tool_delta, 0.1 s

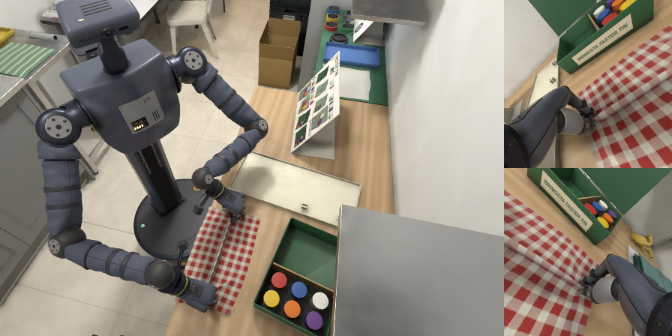R -143 982 213, -1 100 0, 97 1 -26, 0, tips 13 39 125, 22 48 125, 5 50 126, -10 40 58, -21 40 53. L -68 981 492, -2 100 1, -97 -2 26, 0, tips 15 -41 125, 25 -50 126, 7 -52 126, -10 -41 58, -21 -40 52. Base. Camera 1002, 0 81 59, 100 0 0

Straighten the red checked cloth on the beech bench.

R499495466500500500500t505532485i496486493m500485491r500501498l500501499 L499506467t504468485i494515493m497515491r499499499l500499499 B500500500
